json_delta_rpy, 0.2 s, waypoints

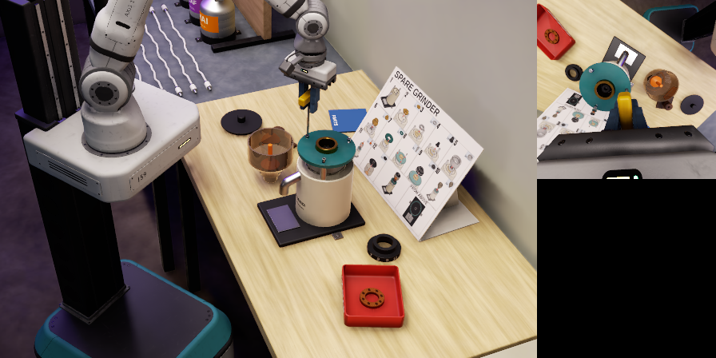R 429 267 306, 0 0 -100, -100 -1 0, 16. Base. Camera 1201 -1017 1343, -43 63 -64, 82 57 0

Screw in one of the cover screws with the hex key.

{"arm": {"position": {"x": -0.4, "y": 0.9, "z": -0.2}, "rotation": {"roll": 0.0, "pitch": 0.0, "yaw": 27.5}, "grip": 0.00}}
